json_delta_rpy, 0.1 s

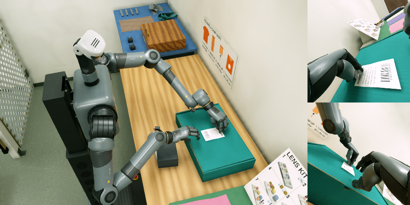R 495 -125 124, 67 0 -74, 74 -1 67, 35, tips 17 21 124, 26 73 124, 6 73 124, -15 73 121. L 668 -103 99, 15 -35 -93, -49 79 -37, 0, tips 16 -46 121, 24 -52 125, 6 -50 124, -13 -51 121. Base. Camera 163 -934 1214, 12 72 -69, 97 -22 -6

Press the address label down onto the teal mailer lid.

{"right": {"position": {"x": -2.7, "y": -1.8, "z": -6.0}, "rotation": {"roll": 0.1, "pitch": 0.3, "yaw": 0.1}, "grip": 0.44, "thumb": {"thumb_x": 0.0, "thumb_y": -2.2, "thumb_z": 0.0}, "index": {"index_x": 0.1, "index_y": 2.8, "index_z": 0.0}, "middle": {"middle_x": 0.0, "middle_y": 3.1, "middle_z": 0.0}, "ring": {"ring_x": -0.1, "ring_y": 2.9, "ring_z": 0.0}}, "left": {"position": {"x": 0.3, "y": -0.5, "z": -1.1}}}
